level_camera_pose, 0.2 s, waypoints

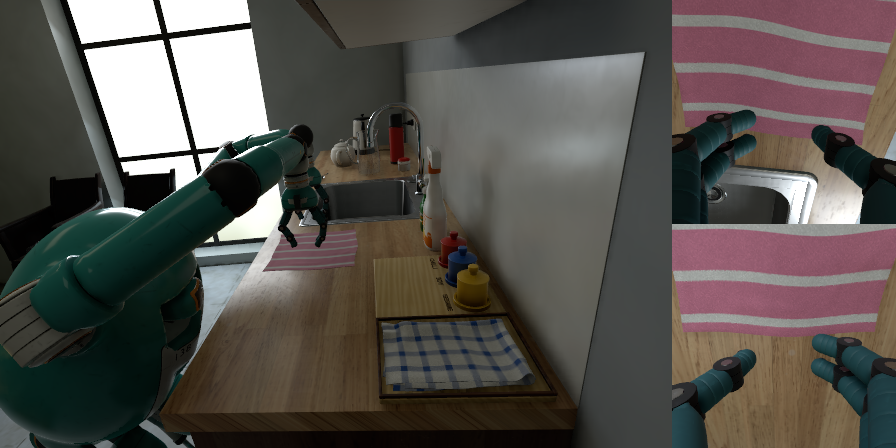R -118 374 854, 1 100 -1, 100 -1 -2, 46, tips 0 -32 145, 12 31 146, -12 31 147. L -117 372 1052, 0 100 -2, -100 0 0, 46, tips 0 32 146, 12 -31 146, -12 -31 147. Base. Camera 456, -4 37 93, 99 11 0
R470593463501600499600499498046t500500500i500500500m500500500 L471593513500600498400500500046t500500500i500500500m500500500 B500500500

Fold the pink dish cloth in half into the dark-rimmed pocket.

R470594467500600501600500493046i500499500m500499500 L472594516500600500400500505045
